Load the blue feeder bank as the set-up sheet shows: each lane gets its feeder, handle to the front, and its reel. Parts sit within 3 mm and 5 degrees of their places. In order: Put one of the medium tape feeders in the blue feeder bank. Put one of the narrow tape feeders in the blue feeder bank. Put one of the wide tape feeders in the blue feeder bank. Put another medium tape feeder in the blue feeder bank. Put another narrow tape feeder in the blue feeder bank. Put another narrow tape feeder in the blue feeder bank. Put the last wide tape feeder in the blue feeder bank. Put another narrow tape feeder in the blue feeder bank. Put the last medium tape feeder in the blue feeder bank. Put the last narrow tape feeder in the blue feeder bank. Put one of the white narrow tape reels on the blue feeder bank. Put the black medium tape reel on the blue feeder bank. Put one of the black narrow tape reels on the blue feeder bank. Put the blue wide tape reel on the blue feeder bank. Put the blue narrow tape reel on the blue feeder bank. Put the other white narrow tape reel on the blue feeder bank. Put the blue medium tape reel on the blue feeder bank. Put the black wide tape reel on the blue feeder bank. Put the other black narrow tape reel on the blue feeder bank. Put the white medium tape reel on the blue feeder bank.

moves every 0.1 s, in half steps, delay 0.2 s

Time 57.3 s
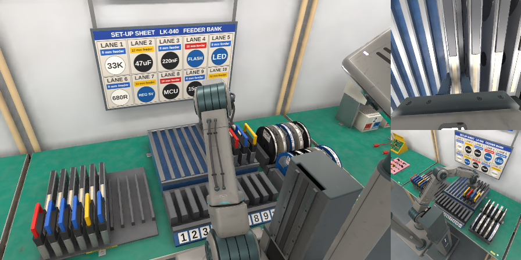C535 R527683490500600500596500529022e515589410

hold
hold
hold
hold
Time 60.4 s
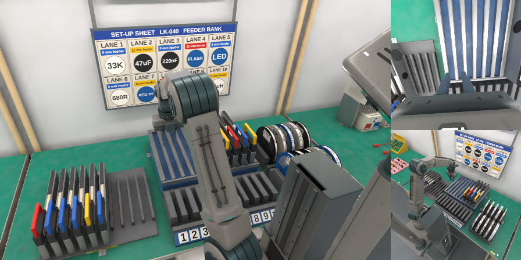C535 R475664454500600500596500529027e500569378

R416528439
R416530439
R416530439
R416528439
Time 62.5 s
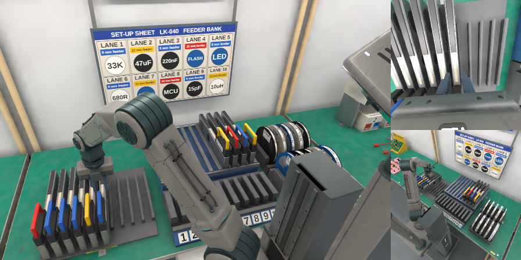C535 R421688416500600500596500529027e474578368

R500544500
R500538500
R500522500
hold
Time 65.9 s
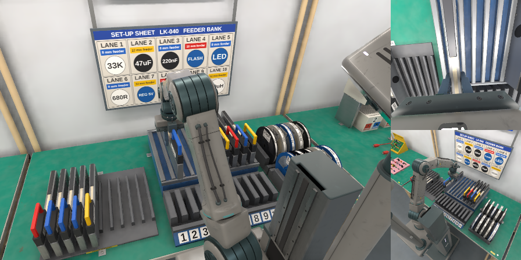C535 R486666464499600499596501529022e503572386

R585482563504500501500
R583484563504500501500
R580484560504502501500
R567484550504502501500
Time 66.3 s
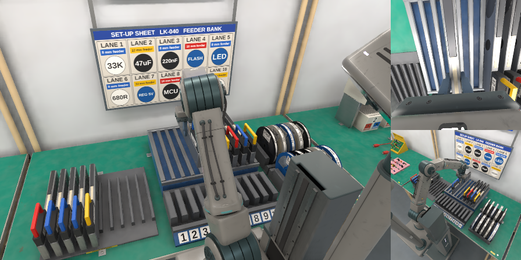C535 R502664477498600502596501529022e507575393

R550486537504500501500
R526488518
hold
hold
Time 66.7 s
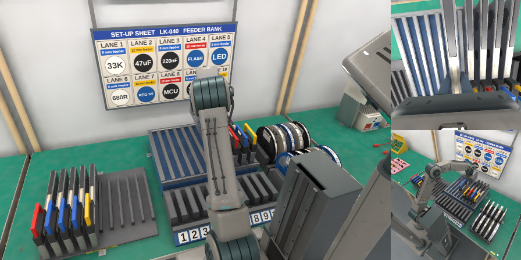C535 R517662488498600505596501529022e513580401

hold
hold
hold
hold
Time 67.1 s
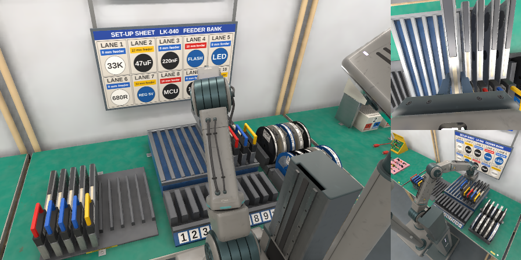C535 R517662489498600505596501529022e513580401

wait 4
R501492497
hold
hold
hold
R499518498
R499546498
R501562496499500498500
R501558497
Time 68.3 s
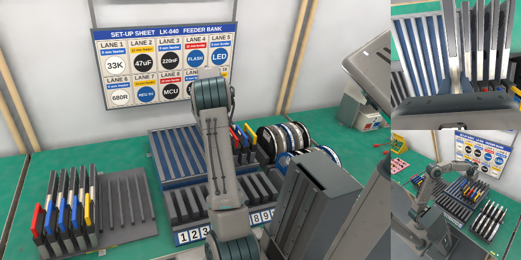C535 R517665488498600506596501529022e512581402

R501552496
R501540497
R503522490
R504504488497500499500
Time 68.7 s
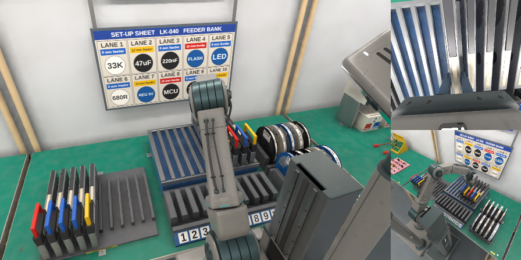C535 R517679488498600506596500529022e511584405

R503498490495502498500
R502500495493502498500
R501504497493500498500
R501504497493500498500
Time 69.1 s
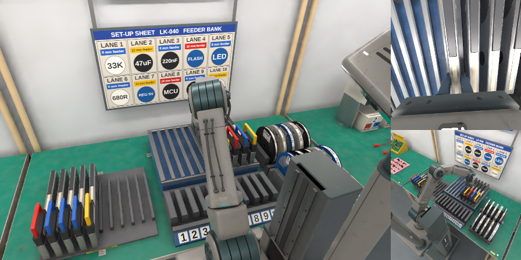C535 R517682488499600504596500529022e511585406

R501500497
R501496497
hold
hold
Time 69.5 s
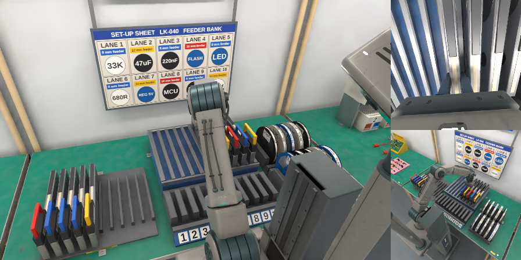C535 R517683488500600500596500529022e511587408

R501500497500500500510
R501500497500500500505
hold
hold
hold
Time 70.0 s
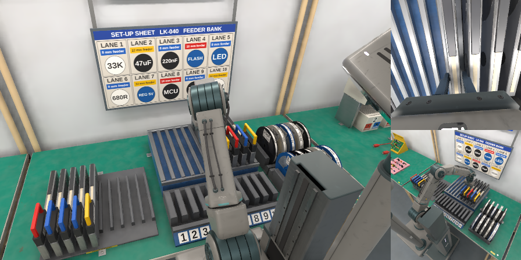C535 R517683488500600500596500529027e511587408

hold
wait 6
R498462501
R498422501
R497394499
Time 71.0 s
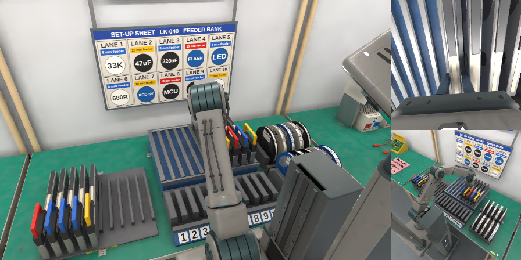C535 R517681488500600500596500529027e511586407

R492394495
R464416477
R435446456
R415482442
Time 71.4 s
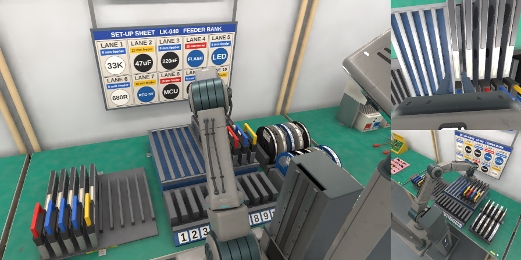C535 R514660486500600500596500529027e511580400

R412508439
R409522437
R406524436e477482461
R406524436
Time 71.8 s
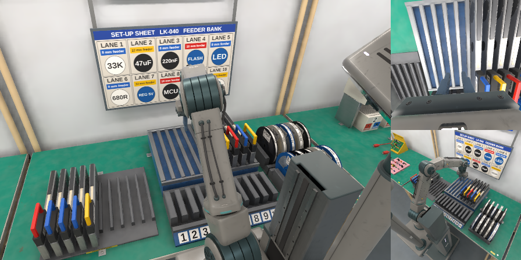C535 R498659475500600500596500529027e506575392

R407524438
R406524436
R406524436
R409522437
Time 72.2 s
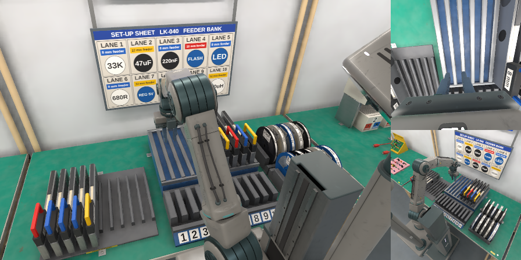C535 R475665460500600500596500529027e499571382

R409522437
R407524438
R406524436
R408524436
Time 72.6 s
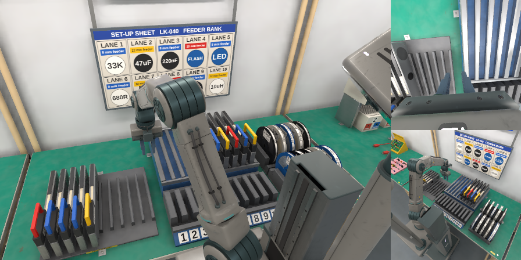C535 R455670447500600500596500529027e492572377

R409524437
R409524437
R407524438
R407522438
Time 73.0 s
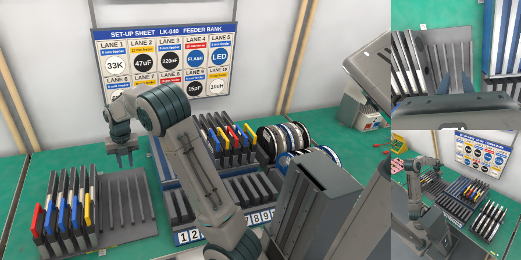C535 R436675433501600500596499529027e483574373

R407522438
R409524437
R412524439
R426520448e464524490
